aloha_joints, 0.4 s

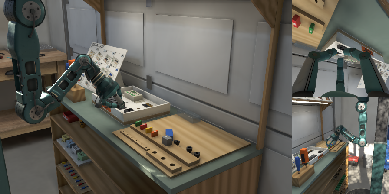R joints -10 -10 138 -33 -95 -84, 425 20 948, 58 23 -78, -14 97 18, 22, tips 0 -19 152, 16 9 152, -16 10 152. Torso joints 715. Base. Camera -148 -1057 1389, 52 79 -32, 83 -56 -1
[-0.177, -0.172, 2.407, -0.570, -1.662, -1.458, 0.15, 0.000, -0.019, 0.152, 0.016, 0.009, 0.152, -0.016, 0.010, 0.152, 0.715, 0.000, 0.000, 0.000]

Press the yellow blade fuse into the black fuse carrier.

[0.133, 0.058, 2.197, -0.482, -1.673, -2.116, 0.15, 0.000, -0.019, 0.152, 0.016, 0.009, 0.152, -0.016, 0.010, 0.152, 0.715, 0.000, 0.000, 0.000]
